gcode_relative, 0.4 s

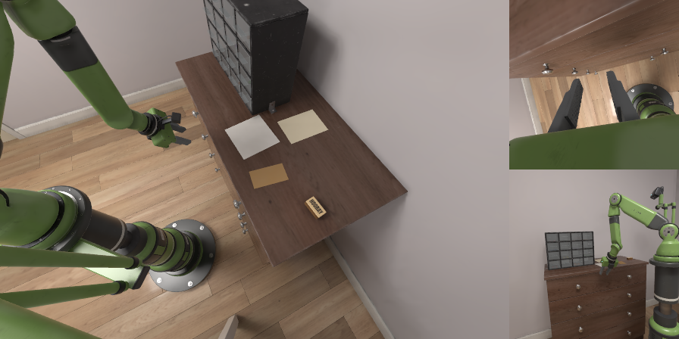R 379 -94 136, 47 -24 -85, -70 -69 -19, 42. Camera 60 -460 698, 43 15 -89, 32 -95 0

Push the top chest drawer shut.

M2
